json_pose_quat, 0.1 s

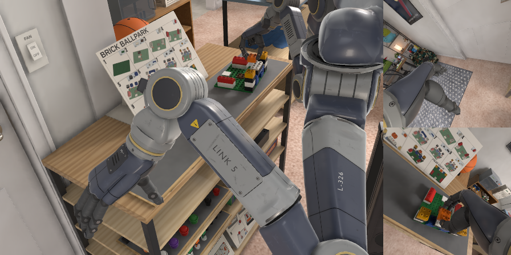R 323 -495 132, 0 0 -100, 96 -26 0, 26, tips 14 23 124, 24 63 126, 6 65 125, -10 43 56, -22 41 51. L 401 410 296, 0 0 -100, -83 -57 0, 96, tips 15 12 123, 21 -106 124, 4 -106 125, -13 -107 122, -28 -104 102. Base. Camera 144 747 755, 27 -75 -60, -96 -28 -9
{"right": {"position": [0.323, -0.495, 0.132], "rotation": [0.001, -0.795, -0.606, 0.001], "gripper": 0.026, "thumb": [0.014, 0.023, 0.124], "index": [0.024, 0.063, 0.126], "middle": [0.006, 0.065, 0.125], "ring": [-0.010, 0.043, 0.056], "little": [-0.022, 0.041, 0.051]}, "left": {"position": [0.401, 0.410, 0.296], "rotation": [0.000, -0.885, 0.466, -0.002], "gripper": 0.096, "thumb": [0.015, 0.012, 0.123], "index": [0.021, -0.106, 0.124], "middle": [0.004, -0.106, 0.125], "ring": [-0.013, -0.107, 0.122], "little": [-0.028, -0.104, 0.102]}, "base": [0.000, 0.000, 0.000]}

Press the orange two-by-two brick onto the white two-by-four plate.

{"right": {"position": [0.313, -0.521, 0.123], "rotation": [-0.001, -0.795, -0.606, 0.002], "gripper": 0.011, "thumb": [0.018, 0.049, 0.117], "index": [0.022, 0.050, 0.122], "middle": [0.005, 0.055, 0.121], "ring": [-0.010, 0.042, 0.056], "little": [-0.021, 0.041, 0.051]}, "left": {"position": [0.402, 0.410, 0.296]}}
